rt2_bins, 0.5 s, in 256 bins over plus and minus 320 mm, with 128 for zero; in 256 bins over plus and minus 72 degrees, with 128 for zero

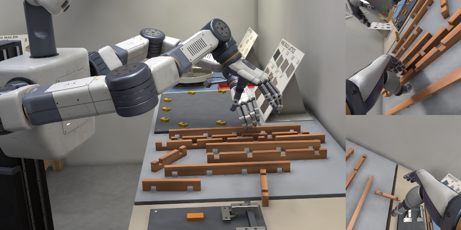R 618 92 233, 0 0 -100, 100 0 0, 96, tips 15 -12 123, 21 106 124, 4 106 125, -13 107 122, -28 104 102. L 529 451 63, 30 -3 -95, -26 96 -11, 51, tips 15 -14 124, 21 -80 126, 4 -80 125, -12 -81 122, -27 -83 109. Base. Camera 807 -1104 598, -32 90 -30, 95 32 -6

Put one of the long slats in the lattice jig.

0 128 128 128 128 128 128 0 128 128 128 128 128 128 128 128 128 128 128 128 128 128 128 128 127 124 128 128 128 118 128 128 128 128 128 128 128 128 128 128 128 128 128 128 128 128 128 128
